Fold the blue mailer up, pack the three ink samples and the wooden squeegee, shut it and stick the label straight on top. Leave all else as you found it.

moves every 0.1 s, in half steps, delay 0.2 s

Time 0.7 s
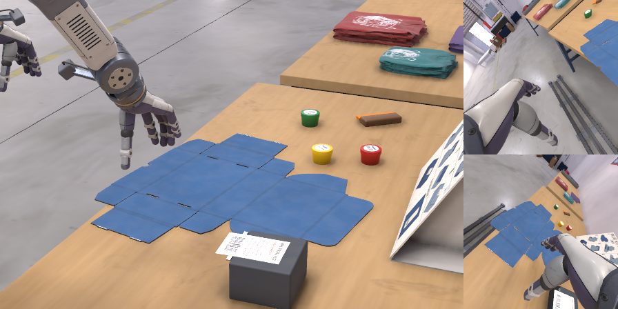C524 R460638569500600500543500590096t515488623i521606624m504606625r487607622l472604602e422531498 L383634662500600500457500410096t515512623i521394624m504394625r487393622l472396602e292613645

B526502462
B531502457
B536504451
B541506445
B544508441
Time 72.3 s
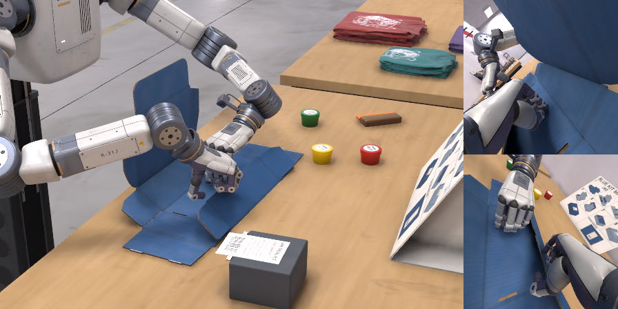C524 R490681607501600508590496544028t516517606i516577608m506543574r490540566l478539560e390648573 L487687642480595474562533571000t513456619i524452625m503451623r488449622l472448609e486641744

R508500499495518507500
R530488498491534509500 Lt500497499i499500500m500499502
R552478499485548510500i501496499 Lt502483494i498508497m500503500
R572470498481552513500i500500501 Lt505472486i497515492m501507498
R579468500480546513500i499503501 Lt505473487i497516492
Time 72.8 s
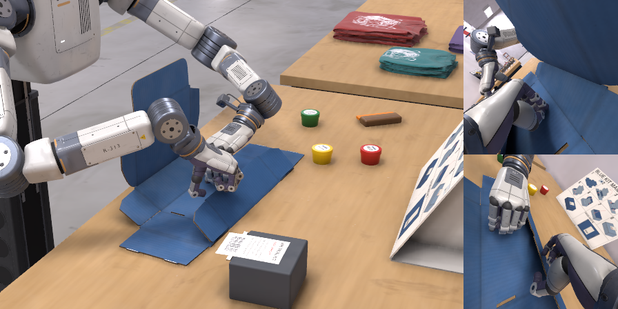C524 R492679607497600503596502528023t516517606i518567606m506543574r490540566l478539560e396648576 L487687642480595475562532572000t513456618i524451625m503450623r488449622l472448609e486641744

R564452496483532510500i499504501 Li498517491
R532440486489518506500i499506501 Lt507475487i503518491m503509497
R483438464496500497500i499506501 Lt508475487
R440448445502486488500t500497502i499508503 Li502519491m503510496
R407460426508478481500t499492510i499510511 Lt506479488i502517492m502509496
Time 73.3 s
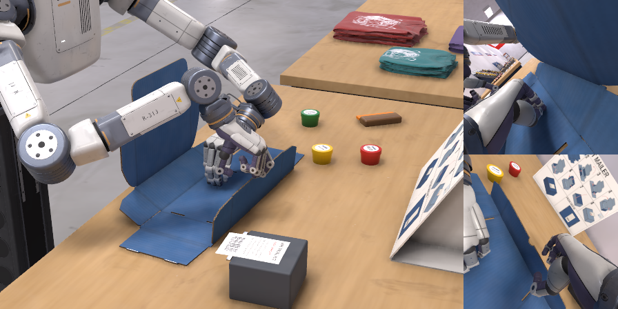C524 R503665605490599492600510500026t516517606i516574608m506543574r490540566l478539560e411643579 L487687642479594474562533571000t511450619i519450625m502448624r488449622l472448609e486641744

R390470418511472478500t499490512 L498534502t505484490i501515493m501508497l500499500
R384478415513470476500t499493509i499505507 L500526502t504494495i503507497m501503499r500496500l500496500
R384480415513470476500t499497504i500503503 L502516502t504512501i505493502m500493501r499489500l500491500
R391482424513474476500i500502501 L502500502t502525503i504482503m501484502r499485500l500488500
R395482437511476476500e334388468 L501484504t500526504i503481503l500488500
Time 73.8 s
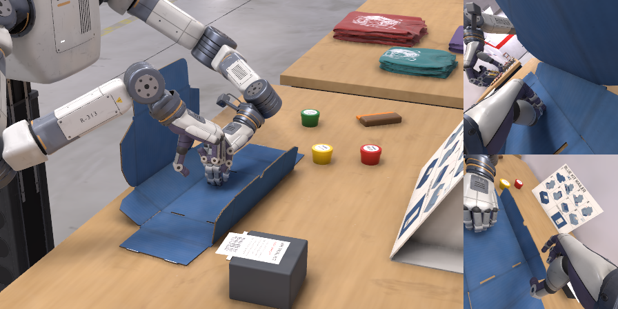C524 R480658588509600499598492521042t515507619i515585619m506543574r490540566l478539560e373637563 L487687642480595475562532572000t512450618i520449625m502447624r488447622l472445609e486641744

R414488461510482481500t501500500e372368475 L504474501502502498500t500519503i501481502m501491501r501493500
R439496480506490487500e415370481 L512478500t501512503i500494500r501497500l500495500
R460506499507494489500e448398491 L514488498t501502501i499501498
R469510510505494491500e458498516 L516494498502502500500t501499501i499504498m501500499
R467510506505496491500e455584542 L514492496t501497500
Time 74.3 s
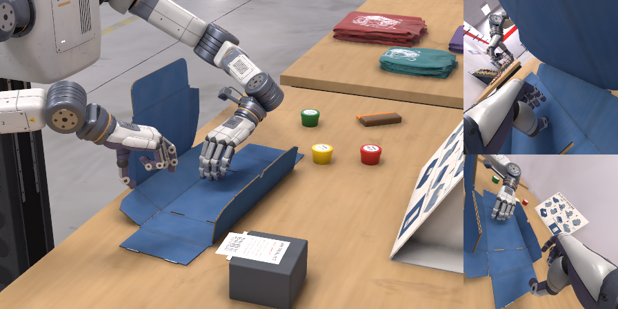C524 R459654577525597509590474534043t515507619i515586620m506543574r490540566l478539560e344608557 L489683642480595477563530572033t513478623i523428628m503432626r488432622l472431609e488638744

R460510499505500491500e451606557 L514490496t501498501
R453510498505498491500 L514492498
R434518517508496483500 L530494496502502498500i499501499
R404532535511496474500 L550496493503504496500t501499501m500501500
R382542550514498468500 L561494490505506495500
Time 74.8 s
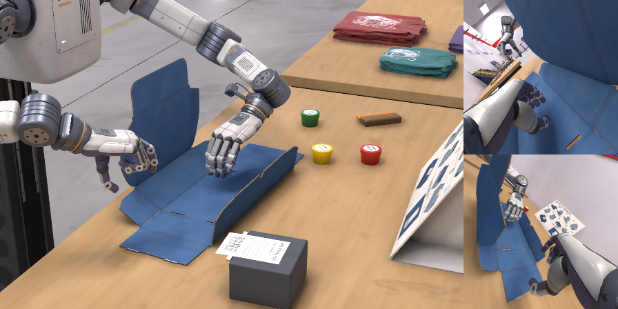C524 R449656578533593514586464536043t516507619i515586620m506543574r490540566l478539560e331628571 L493681642480596478563530572028t514475624i522432626m504432625r488432622l472430609e489636741

R380544556514500468500 L561496492505506495500
R413548572512502472500 L552506493
R453550589509506479500e468544658 L540516495502502498500
R494554610506510487500e486532637 L524522497502502498500e503492477
R520558622503512492500e496524624 L510520499
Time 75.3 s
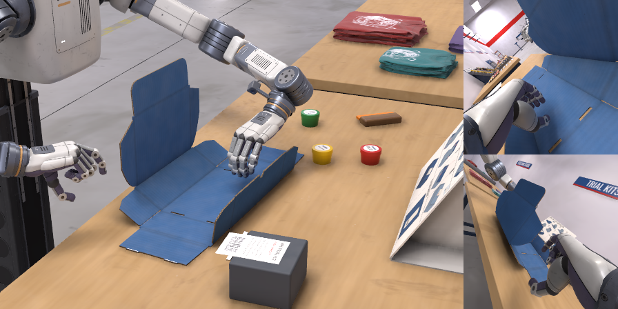C524 R425666592555580522574440531043t516507619i515586620m506543574r490540566l478539560e311647615 L507680640482597482567525570026t515474625i521433625m504433625r488432622l472430609e491632730

R537554626500514498500 L502512500
R545548623498516502500e506506588 L500506500
R547534611495516509500e502500544 L500512500
R547522599494516513500e512508543 L500522500
R550514586490514517500e542528587 L500532498
